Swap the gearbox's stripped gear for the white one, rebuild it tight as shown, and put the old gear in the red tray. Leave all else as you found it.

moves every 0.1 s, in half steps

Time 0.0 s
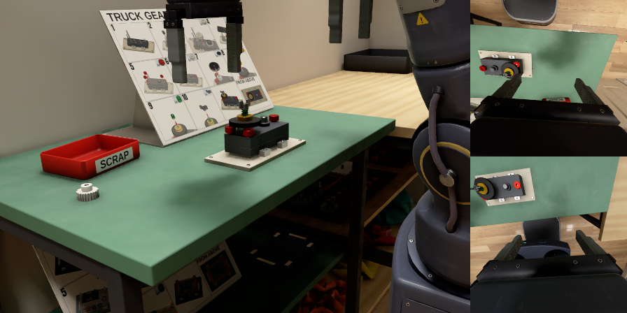C518 R553516470500600500562500578110e631454465 L490524422500600500438500422110e531456357

R502498499 L502498499500500500460
R519496506 L508500511500520500460
R545494517 L517502532500550500460
R573490528 L527504553500576500500
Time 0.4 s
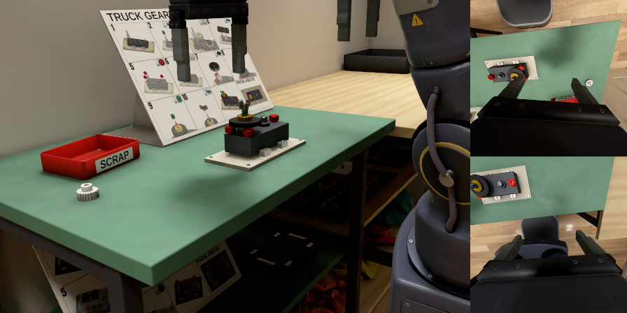C518 R559515472500600500562500578110e635454464 L492525427500600500421500438088e530456358

R591486535 L531504562500590500460
R601486539 L533508565500596500460
R603488541 L530510565501598502469
R601492539 L530514565503598500500
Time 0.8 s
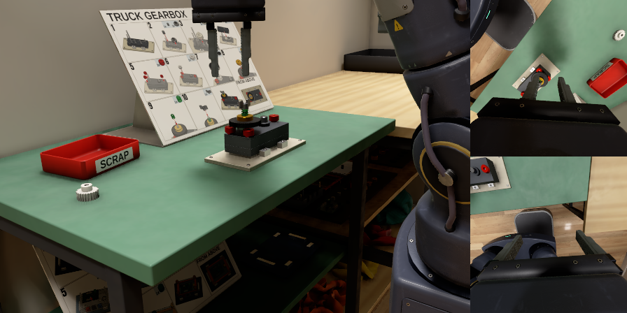C518 R580513480500600500562500578110e653457459 L498527441500600500400500504036e526458367

R597496537 L529516563502598499500
R583502531 L527520553500588500500
R562508524 L519524538500572500500
R534508512 L512518519501544502500
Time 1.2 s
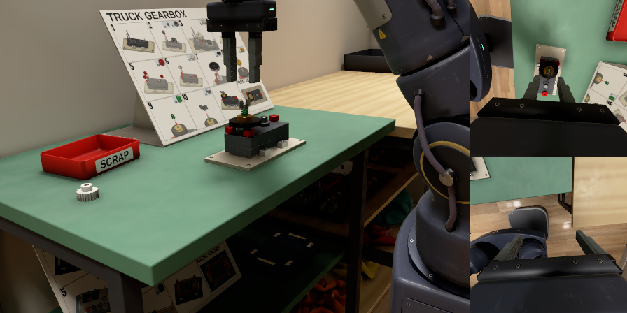C518 R595514487500600499562501578110e665461452 L503531451500600499419501559036e521461375

R514504502 L505508506503520500500
L502500499
hold
hold
hold
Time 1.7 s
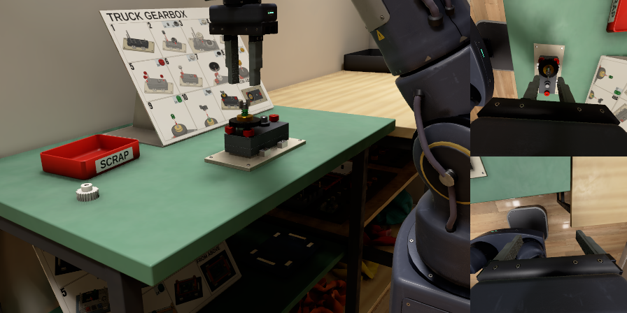C518 R596514487500600500562500578110e666461451 L503532451500600501422500562036e521462376

R502498499
L502498496
R502498496
hold
R500498497
hold
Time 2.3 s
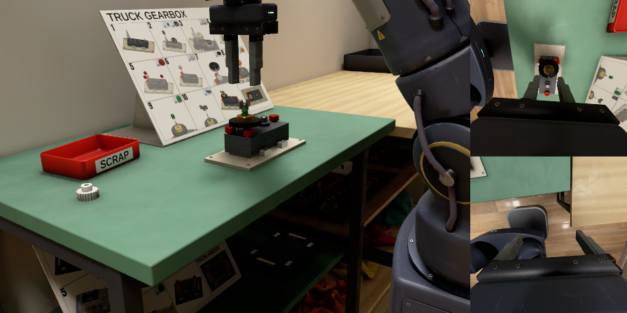C518 R596514487500600500562500578110e666461451 L504532451500600501422500562036e521462375

L500502497
L500514497498500501500
L500528497
L502538499
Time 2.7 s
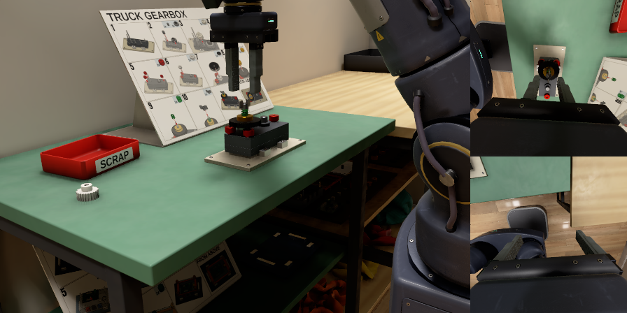C518 R596514487500600500562500578110e666461451 L503536451500600500422500562036e521462376

L500536497
L500530497
L500520497
L502510499
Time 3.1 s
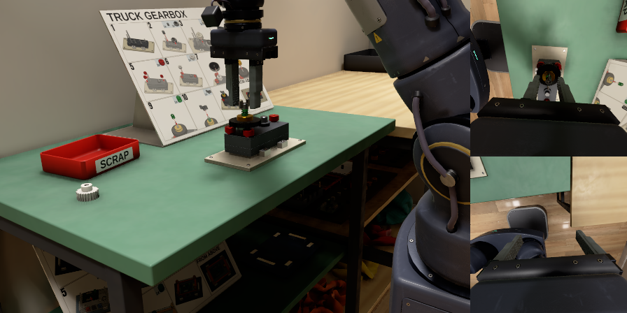C518 R596514487500600500562500578110e666461451 L503542451500600500422500562036e519463377

hold
hold
L500498497
L498498484
L499498471
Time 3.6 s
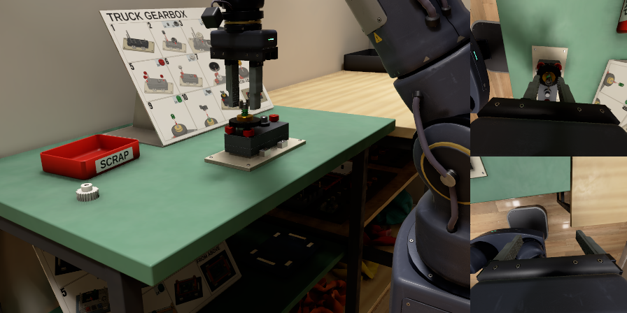C518 R596514487500600500562500578110e666461451 L503542450500600500422500562036e519463376

L500498470
L502498476
L505500479
L508500481
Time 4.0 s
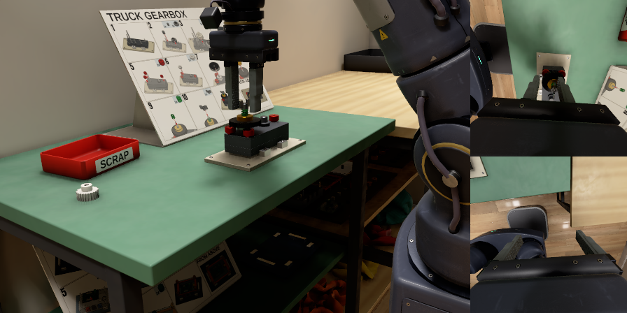C518 R596514487500600500562500578110e666461451 L503542445500600500422500562036e521461372

L512498483
L516498485499500498500
L522498486
L522498493
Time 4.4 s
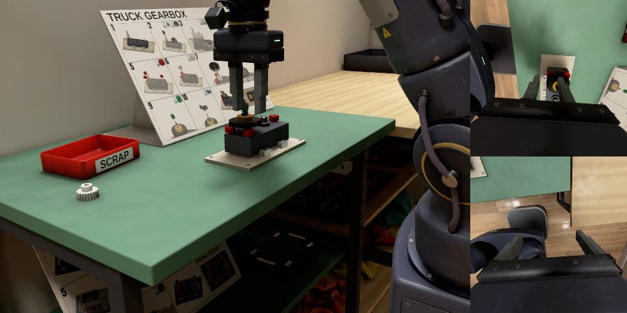C518 R596514487500600500562500578110e666461451 L505542443500600500422500562036e522460369

L523500501
L522500506
L524500515
L525498524
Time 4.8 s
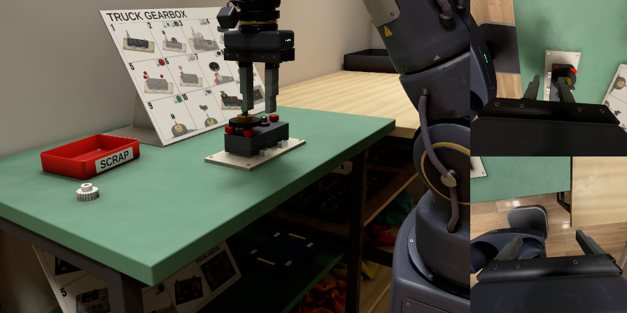C518 R596514486500600500562500578110e666461451 L510542444500600500422500562036e523460370

L521498532
L511498534
L497500530
L486500525
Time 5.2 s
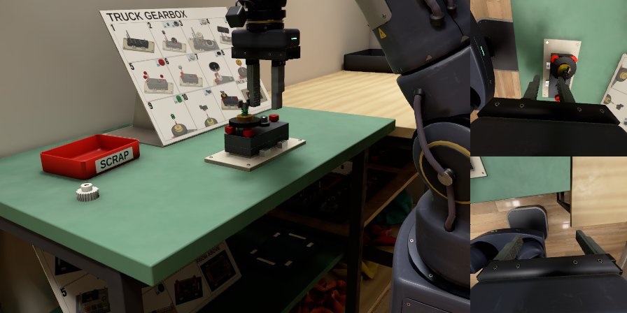C518 R596514487500600500562500578110e666461451 L512542450500600500422500562036e522461376

L476498515
L470498507
L468500491
L470500480
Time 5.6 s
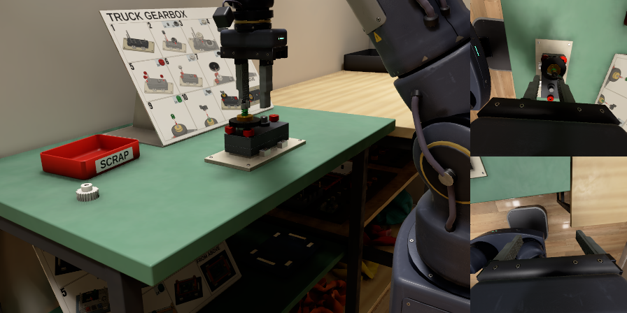C518 R596514487500600500562500578110e666461451 L507542452500600500422501562036e520463378

L480500483
hold
L500498497
hold
hold
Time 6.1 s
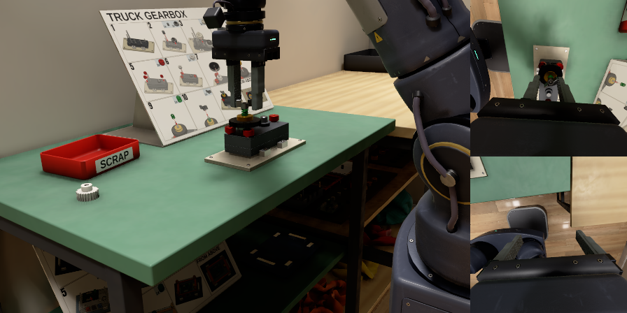C518 R596514487500600500562500578110e666461451 L504542450500600500422500562036e520463377

hold
L494498482
L491498467
L497496460
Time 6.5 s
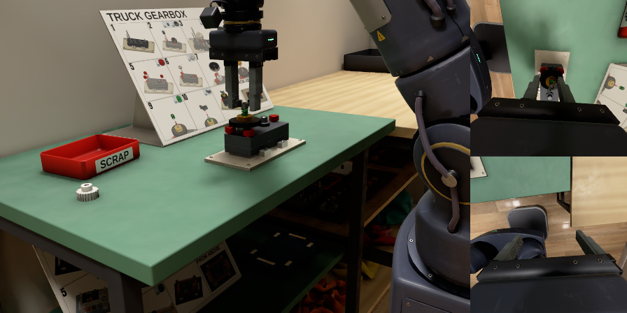C518 R596514487500600500562500578110e666461451 L503542447500600500422500562036e520462374

L511498464
L524498475
L530500487
L535498504
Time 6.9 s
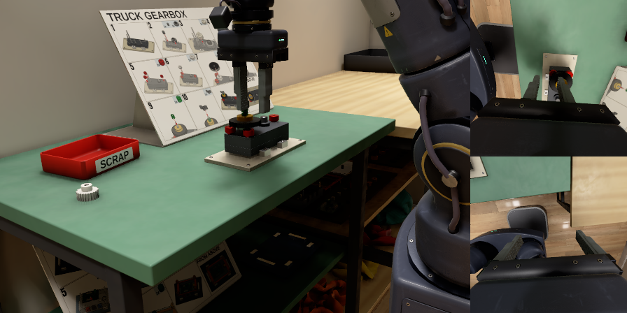C518 R596514486500600500562500578110e666461451 L508542443500600500422500562036e522460369

L535498517
L529498529
L522500536
L506500538
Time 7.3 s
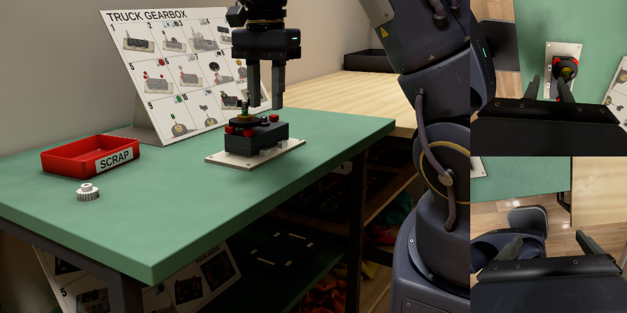C518 R596514487500600500562500578110e666461451 L513542449500600500422500562036e523461374

L491498532
L477498519
L470498510
L464500495
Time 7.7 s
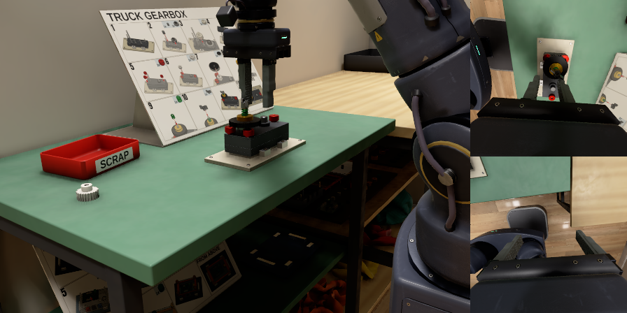C518 R596514487500600500562500578110e666461451 L508542453500600500422500562036e521463378

L465500479
L472498466
L482498459
L499498461
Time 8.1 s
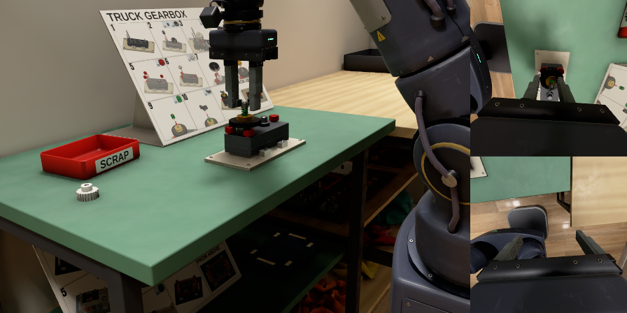C518 R596514487500600500562500578110e666461451 L503542446500600500422500562036e520462374

L509500466
L522498476
L532498486
L538498504
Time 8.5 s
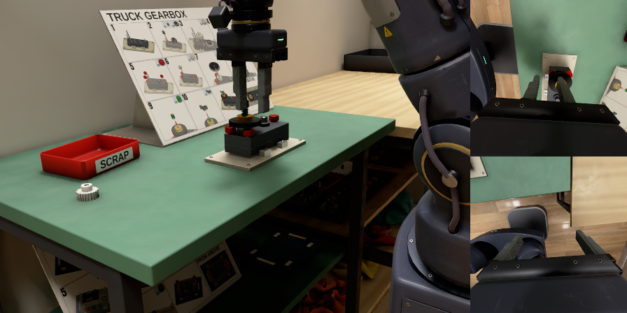C518 R596514486500600500562500578110e666461451 L508542442500600500422500562036e522460369

L538500517
L530500530
L522500536
L506498535
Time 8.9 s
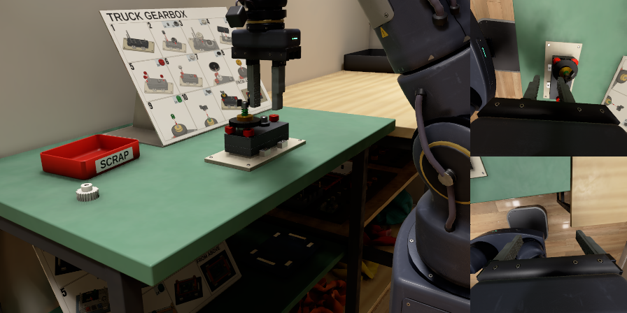C518 R596514487500600500562500578110e666461451 L513542449500600500422500562036e523461374

L490498530
L478498521
L470498510
L465500493
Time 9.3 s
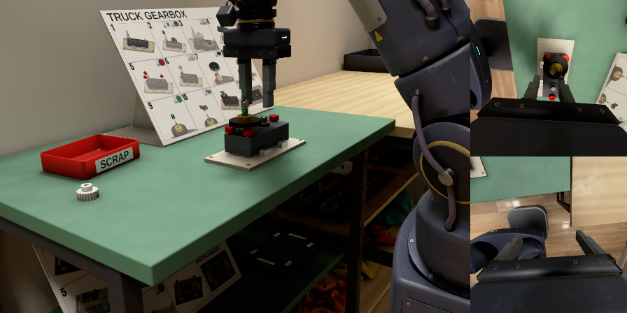C518 R596514487500600500562500578110e666461451 L508542453500600500422500562036e521463378

L465500479
L472500469
L480500460
L499498461
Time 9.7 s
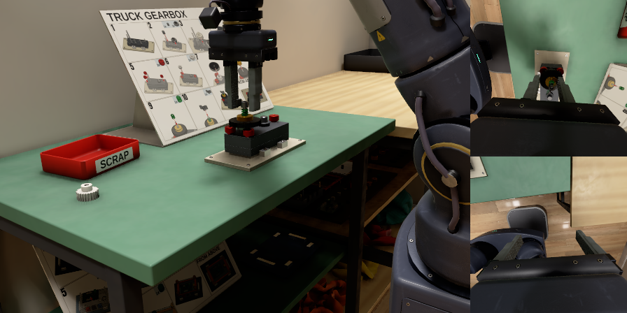C518 R596514487500600500562500578110e666461451 L503542446500600500422500562036e520462374

L512498466
L525498477
L532498486
L537498503
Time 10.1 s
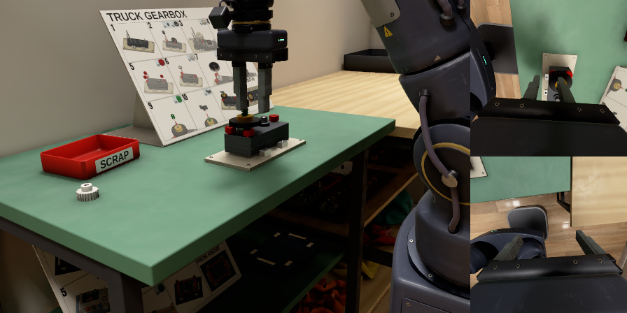C518 R596514487500600500562500578110e666461451 L508542442500600500422500562036e522460369

L538498517
L529498529
L522498536
L505500536
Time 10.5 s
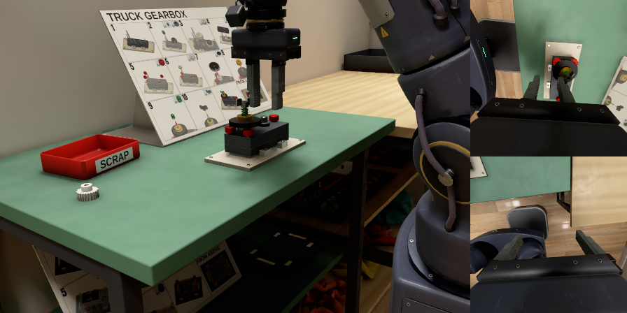C518 R596514487500600500562500578110e666461451 L513542449500600500422500562036e523461374

L491500532
L477498519
L470498510
L465500493
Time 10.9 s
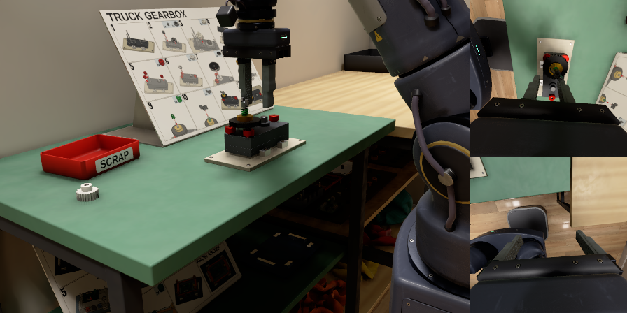C518 R596514487500600500562500578110e666461451 L508542453500600500422500562036e521463378

L466500481
L478498484
L490498490
hold
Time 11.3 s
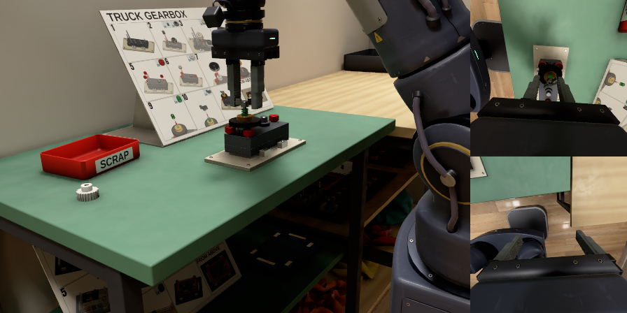C518 R596514487500600500562500578110e666461451 L504542450500600500422500562036e520463376

hold
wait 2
L498496501500500500474
L495494504
hold
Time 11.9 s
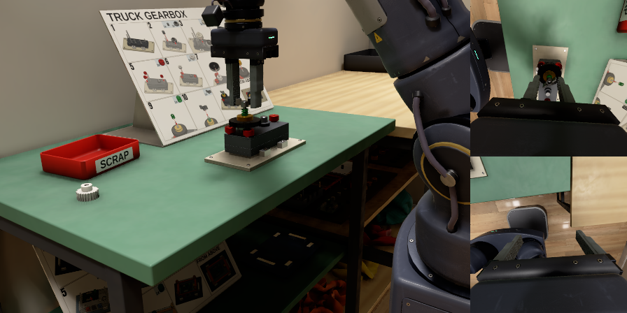C518 R596514487500600500562500578110e666461451 L504541451500600500422500562036e519463377

hold
L502498499500496500500
L502498499500490500500
L502498499500480500500
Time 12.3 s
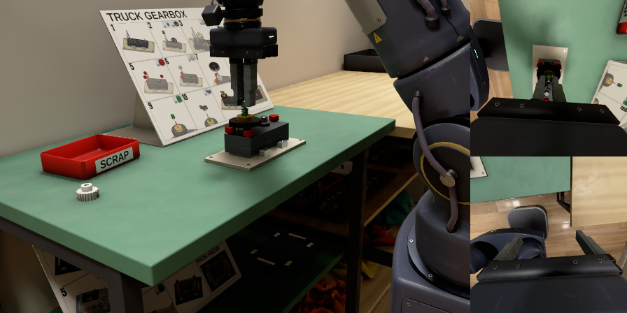C518 R596514487500600500562500578110e666461451 L503541451500600499420501560013e519463377

L502498499500466500500
L502498499500436500496
L502498499500406500500
L502496499500390500500
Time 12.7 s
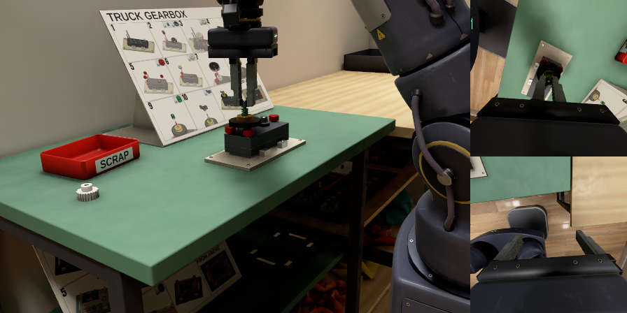C518 R596514487500600500562500578110e666461451 L503541451500600500402501520013e522462378

L502496499501386502500
L499494498500388500500
L499494498500394500500
L500496497500432500500
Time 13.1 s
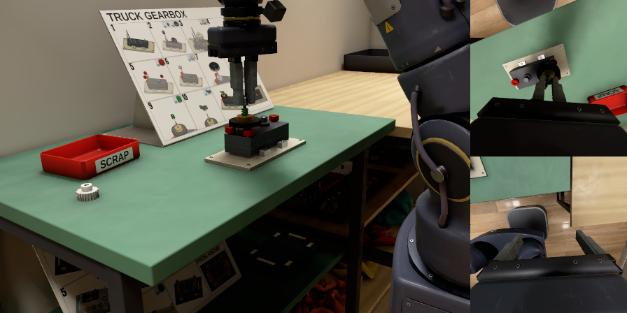C518 R596514487500600500562500578110e666461451 L503540451500600500418500443013e526460380

L502498499
hold
hold
L500490497
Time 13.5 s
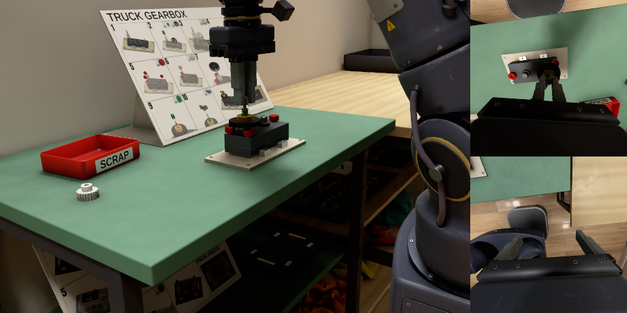C518 R596514487500600500562500578110e666461451 L503540451500600500425500434013e527460380

L502482496
L508478487
L516484471
L525506449
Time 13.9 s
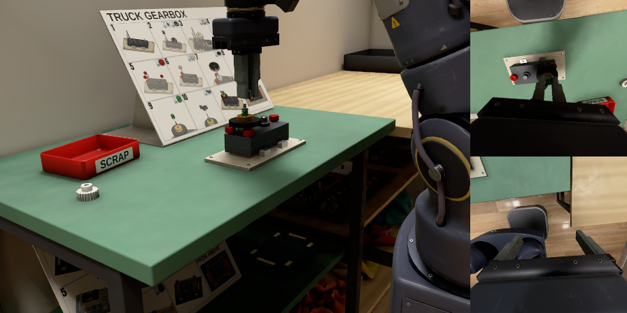C518 R596514487500600500562500578110e666461451 L505537447500600500425500434013e528458376

L533530433
L534552428
L533564433
L528574447
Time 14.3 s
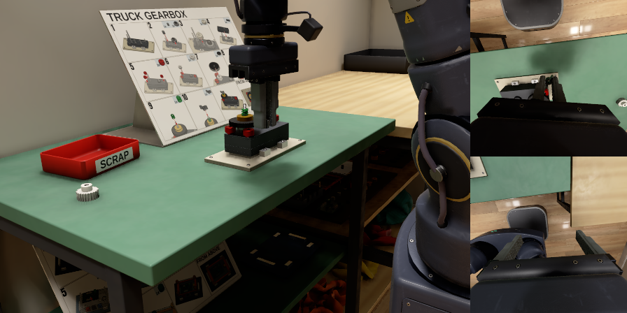C518 R596514487500600500562500578110e666461451 L512549433500600500425500434013e531456366

L522578456
L514570472
L506556485
L504538495
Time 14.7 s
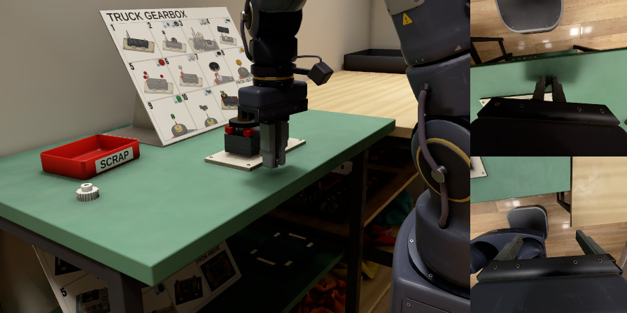C518 R596514487500600500562500578110e666461451 L514563429500600500425500434013e530456368

L502524496
L502510499
hold
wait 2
L500498497500500500510
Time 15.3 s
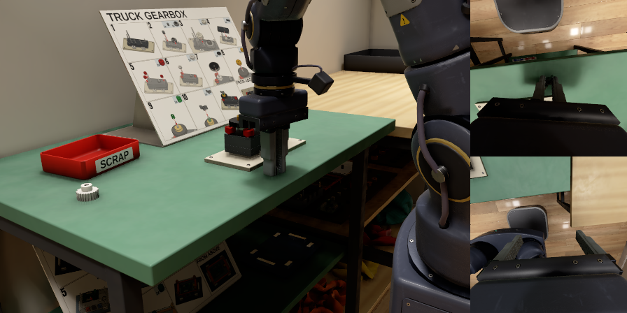C518 R596514487500600500562500578110e666461451 L515565429500600500425500434013e529457370

hold
hold
L500500500
hold
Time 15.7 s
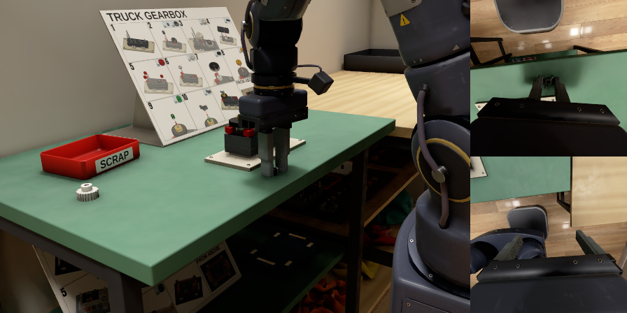C518 R596514487500600500562500578110e666461451 L515565429500600500425500434023e529457370

hold
L502488499
L502472499
L498448504500522500500
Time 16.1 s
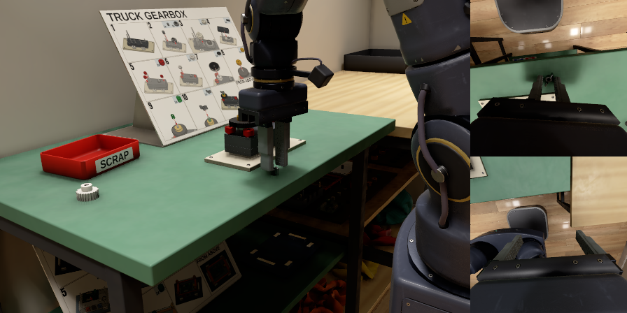C518 R596514487500600500562500578110e666461451 L515561429500600500424500435023e530457368

L494424515500562500500
L484412532500594500500
L474416549500608500500
L466430565500608500500
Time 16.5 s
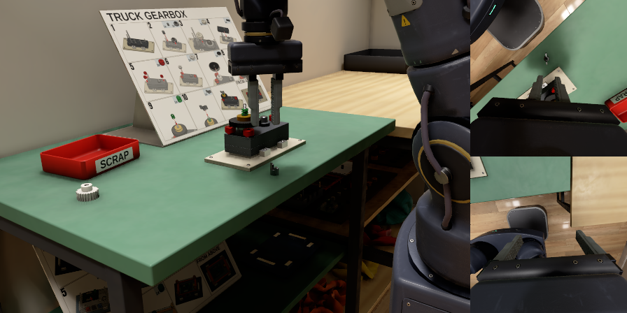C518 R596514486500600500562500578110e666461451 L511544437500600500400500496023e529456365

L462442576500610500500
L465464571500596500500
L473492555500574500500
L482516533500548500500
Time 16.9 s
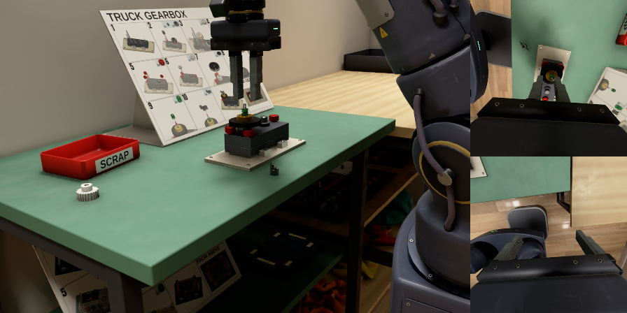C518 R596514487500600500562500578110e666461451 L504539450501600499417501555023e522461375

L492532513501522502500
L498532501501506502500
L500526497
L502514499
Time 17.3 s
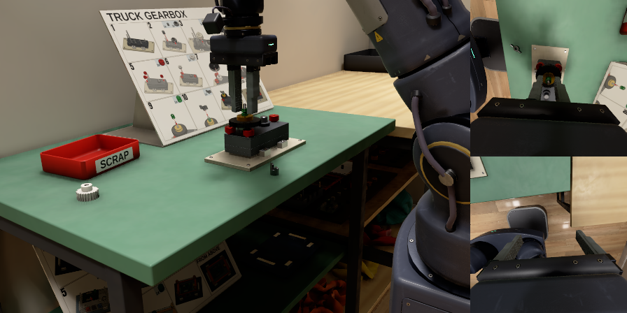C518 R596514487500600500562500578110e666461451 L503545451500600500420500560023e520463378

hold
L502500499
hold
hold
L500498497500500500487
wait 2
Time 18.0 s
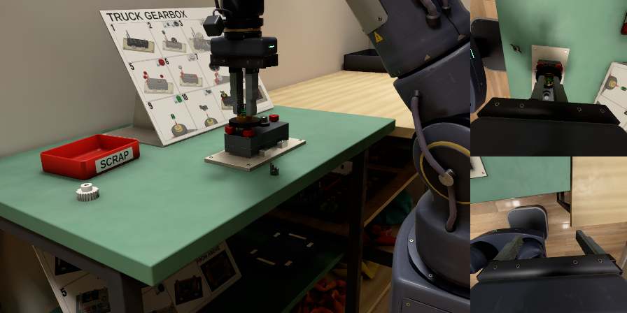C518 R596514487500600500562500578110e666461451 L503545451500600500420500560013e520463378

hold
L502500499500500500496
hold
L502484499
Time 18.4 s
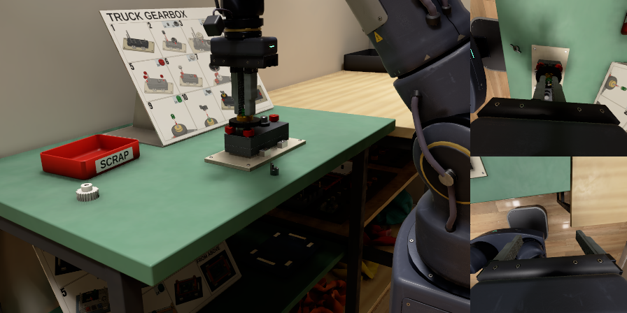C518 R596514487500600500562500578110e666461451 L504545451500600499420500560012e520463378

L500458497
L495442496
L487444492
L469464485
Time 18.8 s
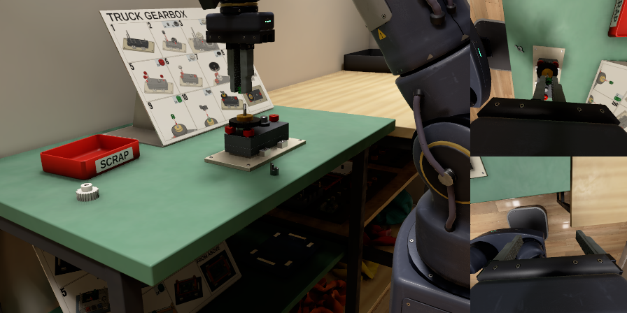C518 R596514487500600500562500578110e666461451 L501534450500600500420500560012e521462376

L448490477
L431516471
L427540469
L431556471
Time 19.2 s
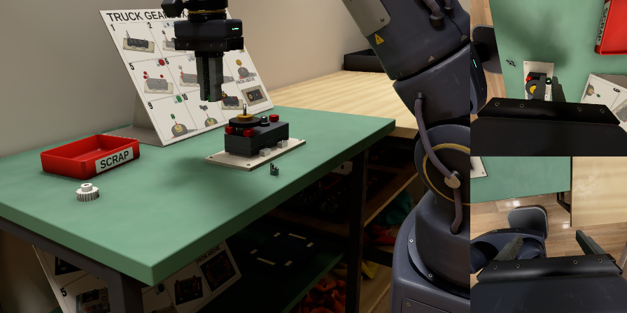C518 R596514487500600500562500578110e666461451 L487539445500600499420501560012e518464375

L434568472
L445574476
L457580479
L469576485
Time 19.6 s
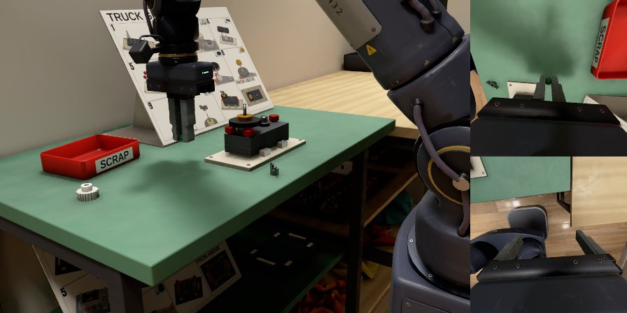C518 R596514487500600500562500578110e666461451 L476556441501600499420501560012e511469376

L483564490
L492546496
L499530498
L502516499
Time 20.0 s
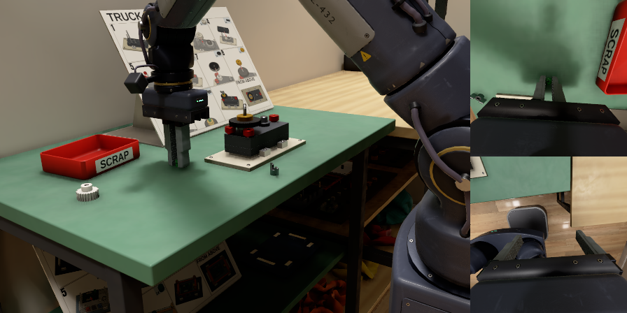C518 R596514487500600500562500578110e666461451 L474565440500600500420500560012e507472378

hold
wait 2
L502500499500500500526
hold
hold
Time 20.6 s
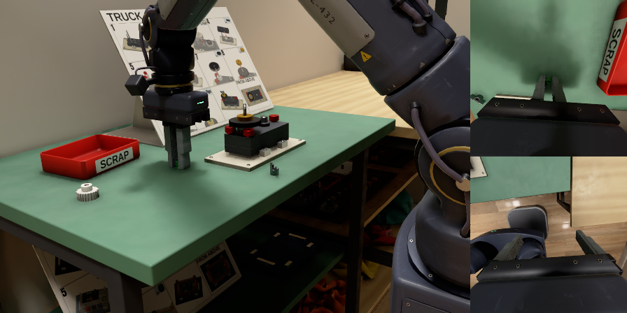C518 R596514487500600500562500578110e666461451 L474565440500600500420500560014e507472378

hold
hold
hold
L500490500
